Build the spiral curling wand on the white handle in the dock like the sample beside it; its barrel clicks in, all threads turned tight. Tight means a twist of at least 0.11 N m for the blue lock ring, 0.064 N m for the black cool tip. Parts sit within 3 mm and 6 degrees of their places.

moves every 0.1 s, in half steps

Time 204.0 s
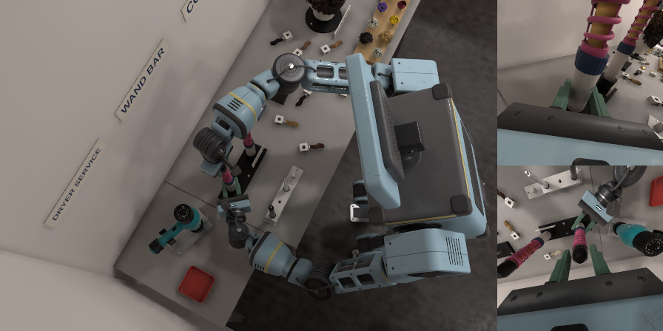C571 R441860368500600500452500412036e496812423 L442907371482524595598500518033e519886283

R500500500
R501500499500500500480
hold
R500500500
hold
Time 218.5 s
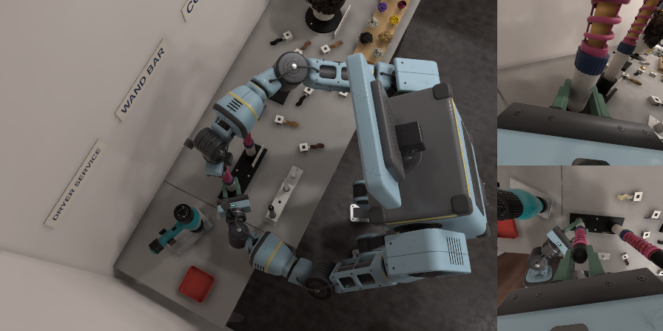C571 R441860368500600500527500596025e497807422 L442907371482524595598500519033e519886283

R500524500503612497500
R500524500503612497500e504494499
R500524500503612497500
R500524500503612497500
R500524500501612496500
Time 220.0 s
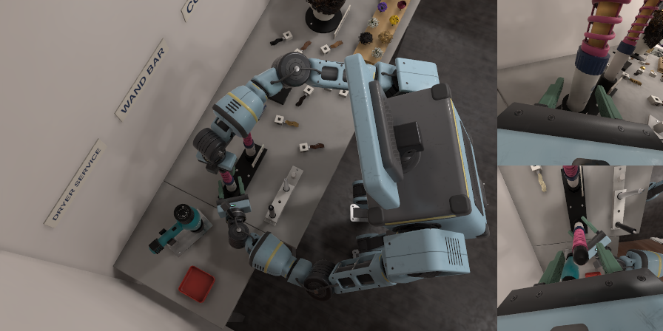C571 R441861368500600500593500464060e498802420 L442907371482524595598500518060e519886282

L503500500
R500492500 L503502494
R499482501 L501502487
R500462500 L504500476
R501446499 L507500465
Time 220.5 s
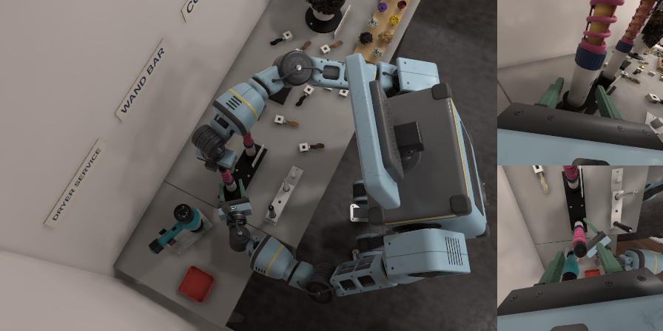C571 R441854368500600500593500464060e499800419 L443907367482524595598500519060e520887280

R510432499 L508502452
R523422500500498500500 L510502445
R537432503500496500500 L508500446499502499500
R547452504500496500500 L506500458
R541470504500496500500 L501502479499502499500
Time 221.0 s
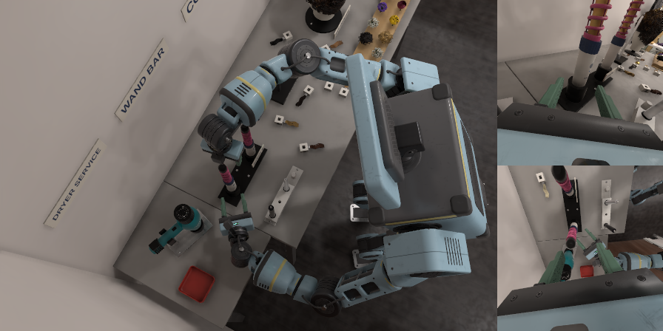C571 R450838368500600499594500466060e504790422 L444907355483525595598500518060e523887271

R528480503e514474514 L497504497497502500500
R513490501e507486504
L499500501
hold
hold
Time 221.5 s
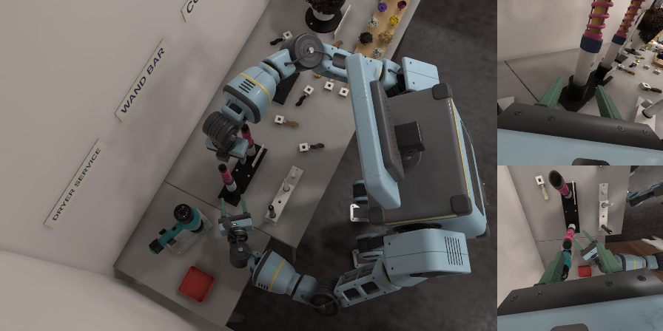C571 R452836368500600499594500466060e506787424 L444907355484526595599500517060e523886271

hold
hold
hold
hold
hold
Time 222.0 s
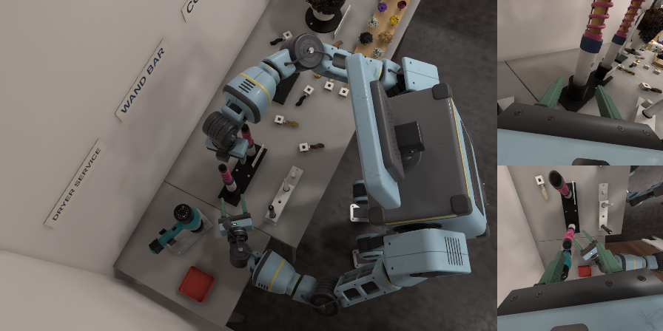C571 R452836368500600499594500466060e505787424 L444907355484526595599500517060e523886271

done
